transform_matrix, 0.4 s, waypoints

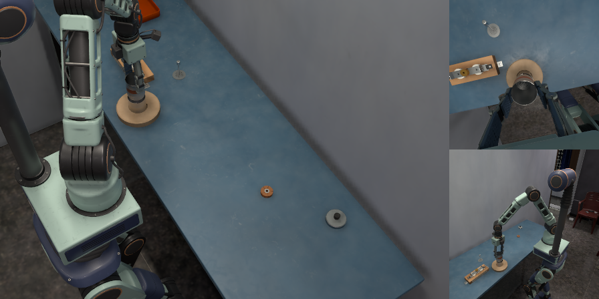R 320 352 147, 0 0 -100, 1 -100 0, 56. Base. Camera -155 -788 1492, 34 47 -82, 83 -56 3
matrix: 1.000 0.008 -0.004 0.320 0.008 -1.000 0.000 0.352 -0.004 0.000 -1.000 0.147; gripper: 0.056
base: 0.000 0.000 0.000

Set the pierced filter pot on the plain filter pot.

matrix: 1.000 0.007 -0.002 0.319 0.007 -1.000 -0.004 0.351 -0.002 0.004 -1.000 0.141; gripper: 0.050
